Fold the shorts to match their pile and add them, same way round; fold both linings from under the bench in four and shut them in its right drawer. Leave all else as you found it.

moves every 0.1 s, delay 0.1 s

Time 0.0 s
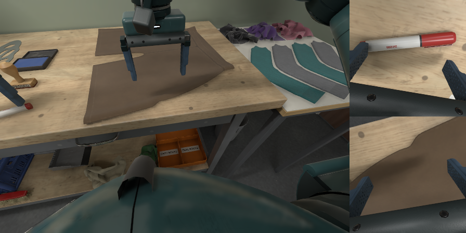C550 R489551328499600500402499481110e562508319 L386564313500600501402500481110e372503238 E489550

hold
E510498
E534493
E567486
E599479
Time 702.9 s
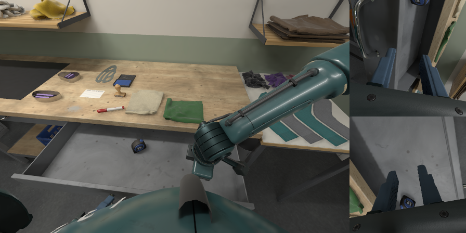C545 R518610304501597526475525406030e578515300 L447631281530547583516412544036e371566256 E506546

L499500500
hold
hold
R503500508499498500516 L504498515498499501510
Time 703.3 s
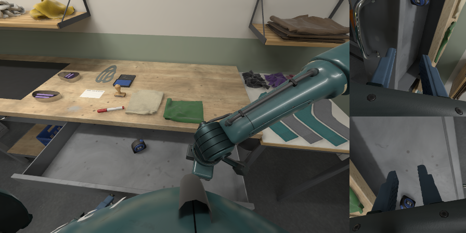C545 R518610304501597526475525406030e578515300 L446631281530547583516412544036e371565256 E506546

R506500515498497499500 L507497531497498501500
R509500519497496499500 L509496538497498501500
R509500518497496499500 L508496537497498501500
R508500518498496499500 L508496536497499501500e504497516
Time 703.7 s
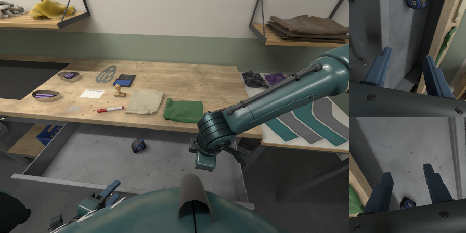C545 R521610311501597522481522404046e582515299 L449630296526551582516414548046e371564260 E506546

R507500518498496499500 L508496535497499501500
R507500518498496499500 L508496536497498501500
R508500518497496499500 L508496536497498501500
R508500518497497499500 L508496535497498501500
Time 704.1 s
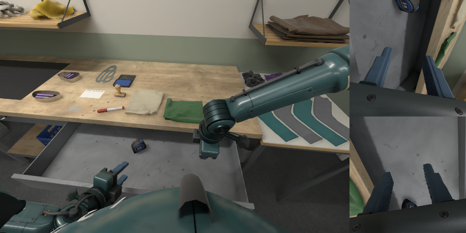C545 R524610319501598519487519403046e585515298 L453628311524555580516416553046e373564268 E506546

R507501518498497499500 L509496536496498501500
R505502521498498499500 L512494536492498502500
R504502524498499500500e497504502 L515492534489498503500e514495531
R503502525498500500500 L516491533487498504500
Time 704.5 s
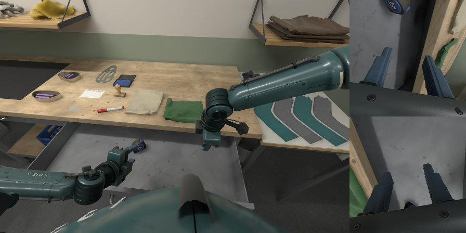C545 R527610328501599516491516402046e586517298 L458626327520564574516423562046e378564278 E506546

R503502525498500500500 L516491532486498504500
R502503524498500500500 L517491532486497503500
R502503524498500500500 L517491532486497503500
R503503525498500500500 L517490531486498504500
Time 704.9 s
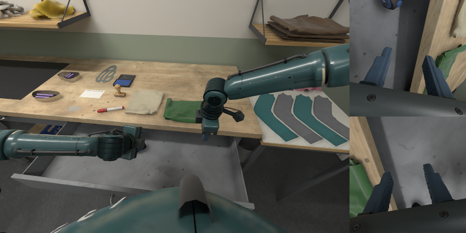C545 R528611339501599512490512401046e584521300 L466621341514578560517438577046e388560292 E506546

R503503525498500500500 L517490531486498503500
R502503525498500501500 L517490531486497503500
R502503524498500501500e491509505 L517491531486498503500
R502504524498500502500e490509505 L517495528486498501500
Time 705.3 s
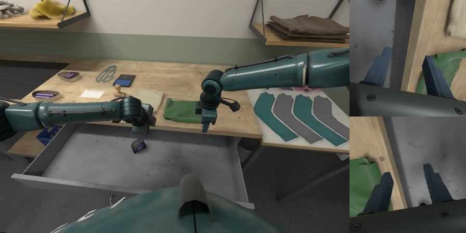C545 R529613350500600508490508401046e581526302 L473617355508590543517456588046e400556304 E506546

R500504524498500503500 L517499526485498498500
R499505524498500503500 L517501524485498497500
R500505524498500503500 L517501524485498497500
R499505524498500504500 L518501524486498497500
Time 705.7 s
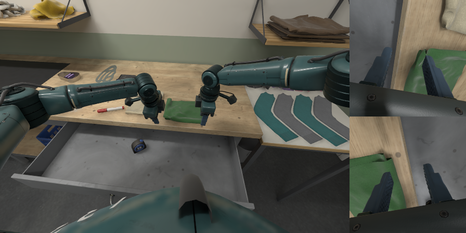C545 R529615361496600505490504401046e576533304 L481617366511597522513477596046e414555312 E506546

R500504523498500504500 L517501524486498497500
R500504522498500503500 L516500523487498497500
R499504520498500503500 L514500521488498497500
R499503514 L510500515491499498500
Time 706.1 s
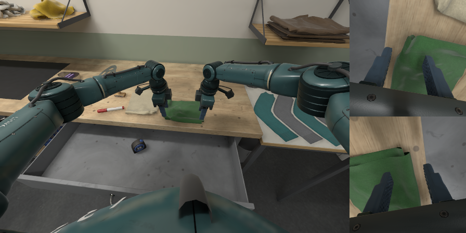C545 R529616370490600501490500400046e568541306 L488617376515599502510497599046e434555316 E506546

R500501507500500501500 L504500507
L500500502
hold
hold
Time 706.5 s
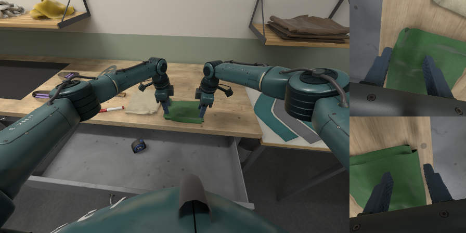C545 R529617372490599501490500400046e566542307 L489617378516599498510500599046e440555317 E506546

R501507499500500500496 L499507500500500500496
R501514498 L498513498
R501516498 L497516498
R500514499 L497515498
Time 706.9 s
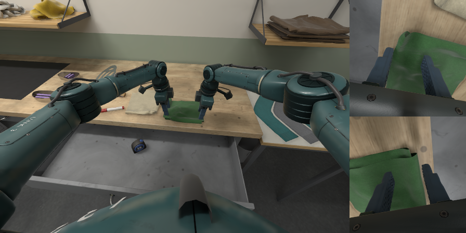C545 R530621371490599501490500400042e566545306 L488622377516599498510500599042e439557316 E506546

R500509499 L498509499
hold
L500500500
R500500500
R500501500 L500501500
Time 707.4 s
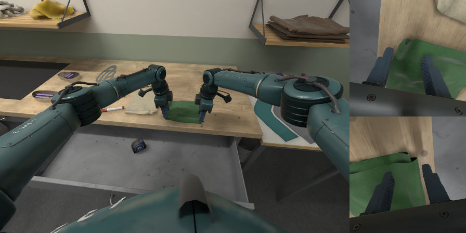C545 R530624371490599501490500400042e566546306 L488624377516599499510500599042e439558316 E506546

R500506500 L500506500
R500511500 L500511500
R500513500e494506500 L500514500
R500513500e494505500 L500513500
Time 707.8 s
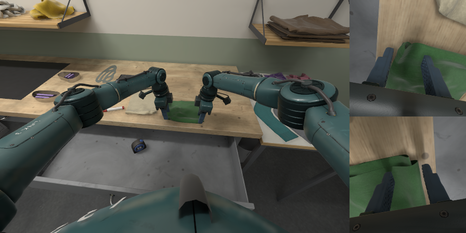C545 R530628371490599501490500400042e564549306 L488628377516599498510500599042e440560315 E506546

R500510500 L500510500
R499507499 L500507500
R500505500 L500505500
R500505500 L500505500
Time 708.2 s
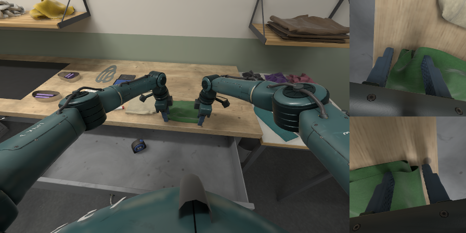C545 R530631371490599501490500400042e563550306 L488631377516599499510500599042e442562315 E506546

hold
hold
hold
R500504500499500500494 L500503499499500500494
R500503500499500500488 L500503499499500500488
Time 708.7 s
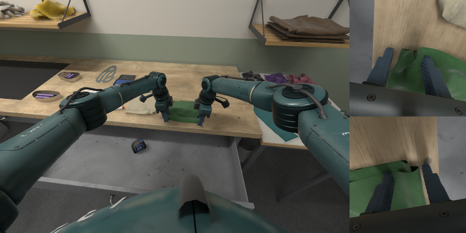C545 R530631372490599502490501401037e563551306 L488631378516599499510499599042e442562315 E506546

hold
R500502498 L500503499
hold
hold
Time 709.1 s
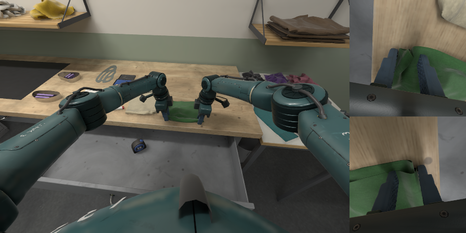C545 R529630372490599502490501401030e563550306 L488631378516599499510499599030e442562315 E506546

R500503499499500500494 L500503499499500500493
hold
hold
hold
R500502499499499500493 L500502498499500500494
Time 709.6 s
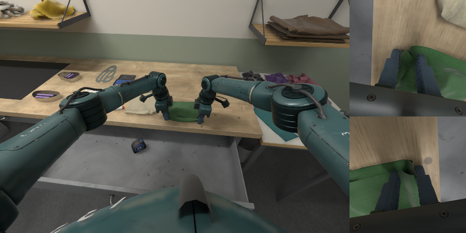C545 R529631372490599502490501401024e562551306 L488631378516599499510499599024e442562315 E506546

hold
hold
hold
R501502499500500500491 L500502499499500501491
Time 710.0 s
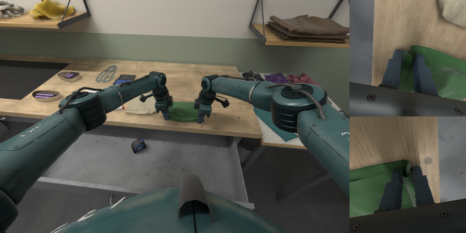C545 R529630372490599501491500400017e562551306 L488631377516599499510499599018e442562315 E506546

R501502499500500500491 L500502499499500501491
L500502500499500500495
R501502500499501500495 L499502500500500500495
hold
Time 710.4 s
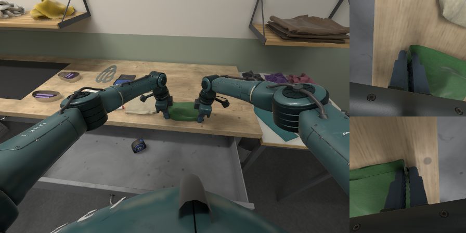C545 R529630371490599501491501400005e563550306 L488631377516599498510500599003e442562315 E506546

hold
hold
L499502500499500500490
hold
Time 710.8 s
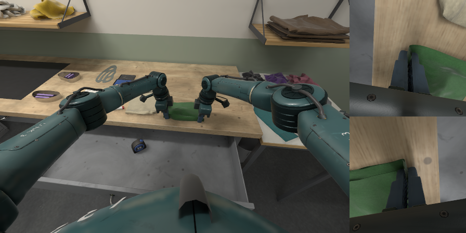C545 R529630371490599501490500401004e562551306 L488631377516599499510500599003e442562315 E506546

hold
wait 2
R501498500 L500498501e499495500
R500494501 L500494501
R500491502 L499491501
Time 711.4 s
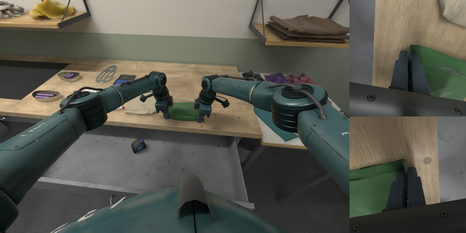C545 R529630371490599501490500401004e563550306 L488631377515599498510500599003e442560315 E506546

R500490501 L500489501
R500490501 L500489502
R500489502 L500489502
R500486503 L500486501
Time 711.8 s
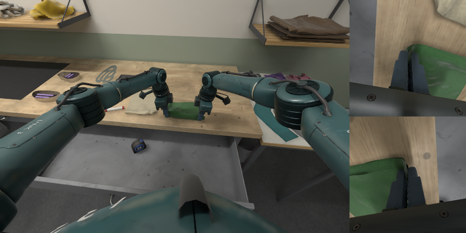C545 R529626372490599501490500401004e563547306 L488626378515599498510500599003e441558316 E506546

R500482503 L500482502
R500480503 L500480503
R501480503 L500480503
R501481503 L500480502
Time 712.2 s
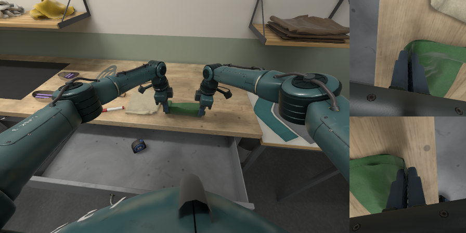C545 R529618373490599501490500400004e564543307 L488618379516599498510500599003e440555317 E506546

R501480503 L500480502
R500480503 L500480502
R500480503e500487500 L501480502
R501479499e505484499 L501480498
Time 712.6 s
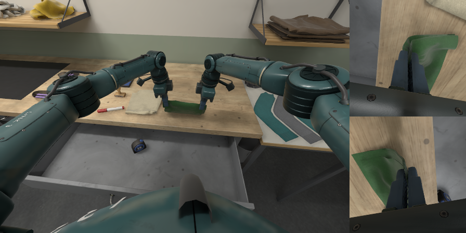C545 R530609374490599501490500400004e564539307 L488609380516599498510500599003e440550318 E506546

R501479494e511483498 L501479493
R502478492e513484498 L501478491
R501478492e512484497 L501478491e488488500
R501478493e511484496 L501478492
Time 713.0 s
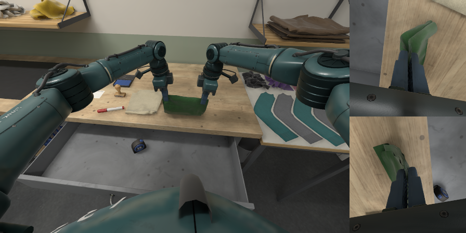C545 R530599372490599501490500400004e570531306 L489600377516599498510500599003e435546318 E506546

R502480492e512485495 L501480490
R503487485501500500500e520486493 L502487483501500500500
R504495478503500500500e528485490 L502495477503499500500
R503499474504500500500e529485488 L503499474504500500500
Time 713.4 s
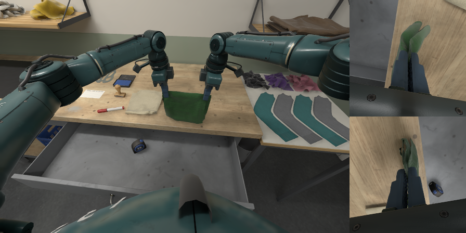C545 R531593367490599502490501401004e578525303 L489593371515599500510498599003e428544317 E506546

R503499474504500500500e525485488 L503500473504500499500
R504500474503500499500e522488488 L502500473503500499500
R504501476503500499500e519491489 L502501475503500499500
R502509484503499500500 L502509483503500500500
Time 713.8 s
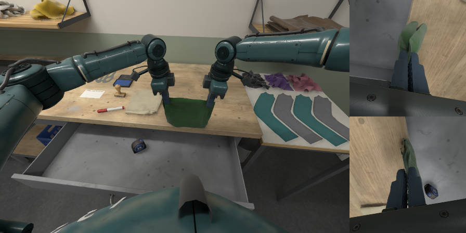C545 R532592355490599509490508401004e588519298 L491593359516598506509492599003e419545315 E506546

R500518492503500500500 L501519493503500500500
R500524496503500500500 L500524498503500500500
R500524497503500500500 L499524497503501499500
R500523497503500500500 L499522497503500499500
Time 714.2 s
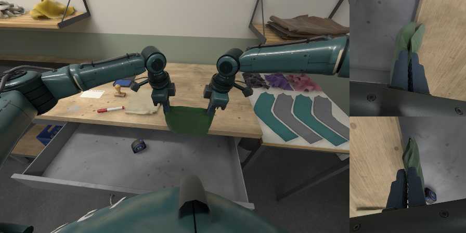C545 R532599352490599513490512401004e590521297 L491599356516598510509488599003e417548314 E506546

R500522497503500499500e498505502 L499522497503500500500
R500522498504500499500e498504502 L500523497503500500500
R499522497504499500500e499507502 L500523497504500500500
R499523496503499500500e499509502 L500523497504500500500
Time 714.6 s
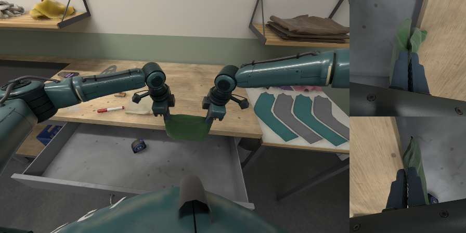C545 R532610350491598518490517402004e590525298 L491611354517597515510483598003e415554312 E506546

R500521497503500500500e499509502 L499521497503500499500
R500513499e498505502 L499513498
hold
hold
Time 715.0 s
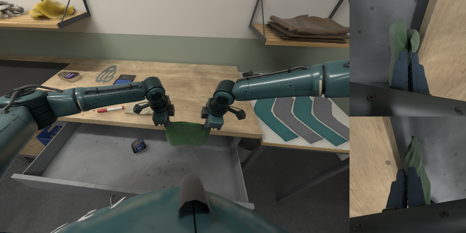C545 R532617349491597521491520403004e589528299 L491618353518597519509479597003e414557311 E506546

hold
hold
hold
hold
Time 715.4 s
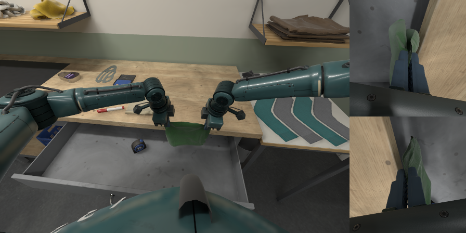C545 R532617349491597521491520403004e589528299 L490618353518597519509480597003e414557311 E506546

hold
hold
hold
hold
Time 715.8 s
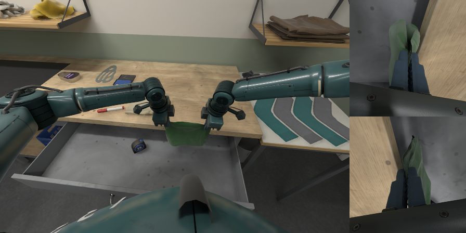C545 R532617349491597521491520403004e589528299 L491618353518597519509480597003e414557311 E506546

hold
hold
hold
hold
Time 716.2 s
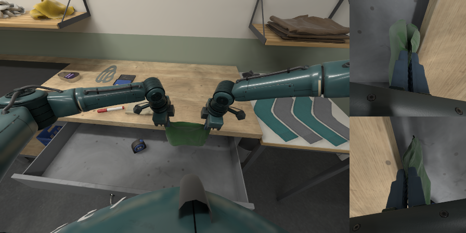C545 R532617349491597521491520403004e589528299 L491618353518597519509480597003e414557311 E506546

hold
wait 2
R500508500501500500500 L500508501501500500500
R500516501 L500516502
R500520502502500499500 L500520502501500500500
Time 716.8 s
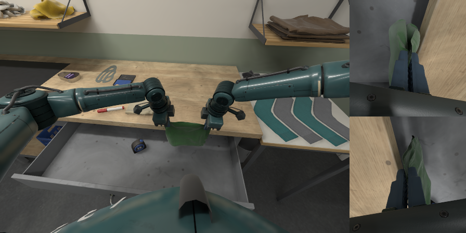C545 R532620349491597522490521403004e589530300 L491620354518597519509479597003e414559311 E506546

R500520502e497516503 L501519502502500500500
R500519502502500500500e501520501 L501519502
R500519502e500518501 L501519502
R501519502 L500519502501500500500
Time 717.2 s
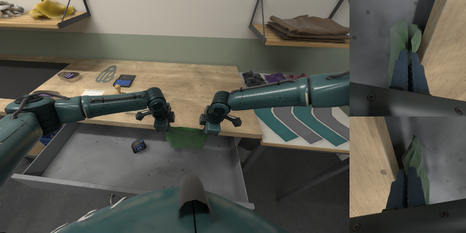C545 R532628350492597524491523403004e588537300 L491628355518596521509477597003e416562310 E506546

R500518501501500500500 L500518500502500500500
R499514495 L499514495
R499509489501500500500 L499510489
R499507485 L498507486
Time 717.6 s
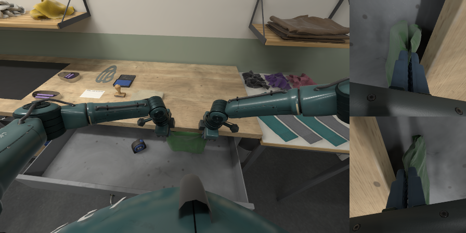C545 R532635349492597525490524403004e587541300 L491636353518596522509476597003e416566309 E506546

R498508485 L498508485
R498508486e504508498 L498508486
R499508486e508512495 L498507486e495501498
R499507486e507509496 L498507485
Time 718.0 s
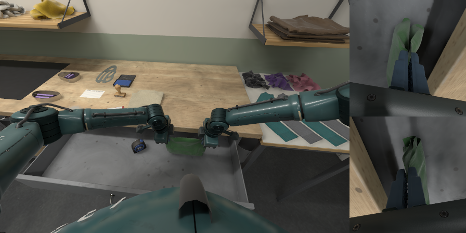C545 R531638343492597525490524403004e590543299 L490638347518596522509476597003e413567307 E506546

R499507485e505505497 L499507486
R499510485 L499511486499500500500
R499512486499500500500 L499512486
R499514486 L499513486499500500500
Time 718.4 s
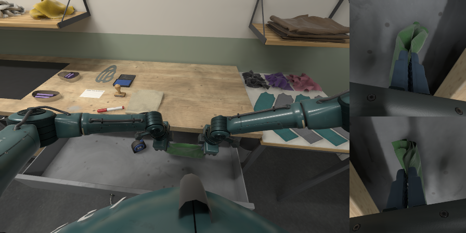C545 R531642337492597525490524403004e591546298 L489643341518596522509477597003e412569306 E506546

R498513486499500500500 L498513486
R498513485 L498513485499500500500
R499513486499500500500 L498513485
R499513486499500500500 L498514486499500500500
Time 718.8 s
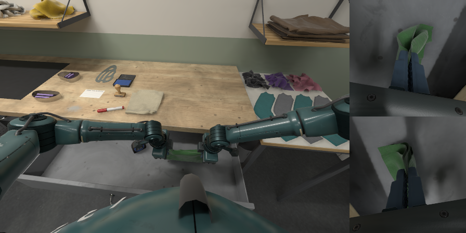C545 R530648331492597523490522403004e591551298 L489648335518596520509478597003e411572304 E506546

R499513486498500500500 L499513487498500500500
R499512488498500500500 L499512488
R499512490498500501500 L499512490498500500500
R499511491498499501500 L499512491497500500500
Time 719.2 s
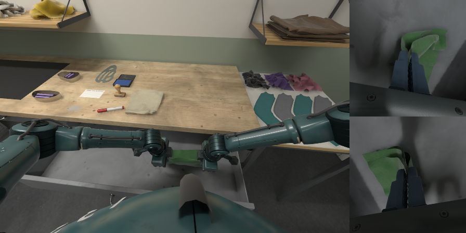C545 R530653326492598521490520402004e591554297 L488653330518597519509480597003e411575302 E506546

R499511491498500500500 L499512491
R499511491498500500500e502513495 L499511491498500501500
R499512491498500500500e502515494 L499511491498500501500
R500512491498500500500e500512496 L500512491498500500500
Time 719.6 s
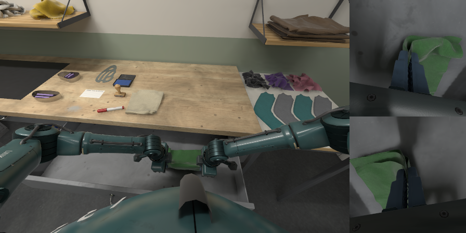C545 R530659321491598517491516402004e591560295 L488659325517598515509484598003e412578301 E506546

R499511491498500500500 L500512492498500500500
R499510492498500500500 L499510492497500500500
R499509493498500500500 L499509492
R499509493497500501500 L499508493498500500500
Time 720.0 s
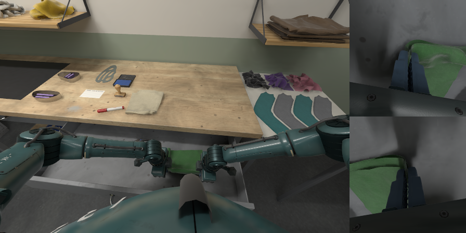C545 R529663318491599514490513401004e590563295 L487664322517598511509487599003e412580299 E506546

R499508493 L499507494498500500500
R500505496499500500500 L500505496
hold
hold
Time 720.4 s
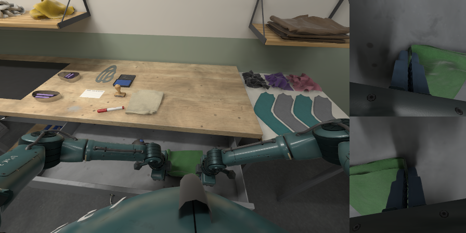C545 R529666315490599512490511401004e590565294 L487667319517598509509489599003e412581299 E506546

hold
hold
hold
R500500501
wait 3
R500499500500500500536 L500499500499500500537
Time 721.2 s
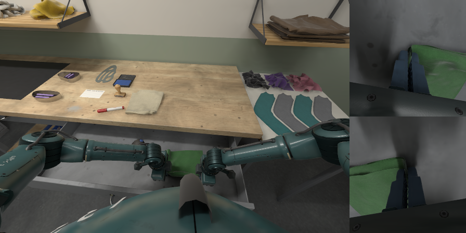C545 R529666316491599511490511401004e589565294 L487667319517598509509489599003e412581299 E506546

hold
R500499500499500500500
R500499500498500500500 L500499500499500501500
R500498500498500500500 L500498500498500501500
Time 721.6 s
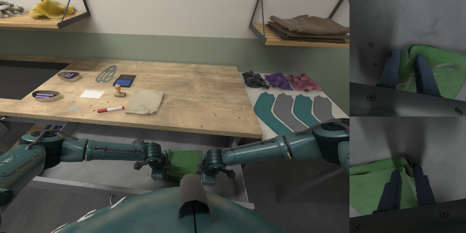C545 R529666316491599510490510401029e589564295 L487666319517598508509490599031e413581299 E506546

R500498499498500500500 L500498499497500500500
hold
R500499499499500500500 L499499499
R500496496498500500500 L500496497499500500500
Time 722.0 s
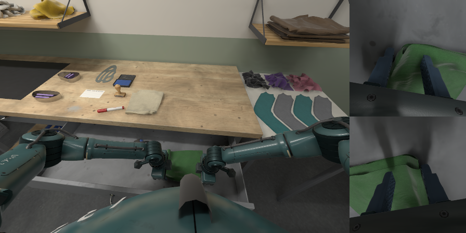C545 R529665315491599508490507401040e589563295 L487666319516599505510493599040e413580299 E506546

R499493494497500501500 L500493494498500500500
R499492494497500501500 L499491493497500501500
R500492494497500500500 L499491494497500501500
R500491493497500500500 L500492494497500500500
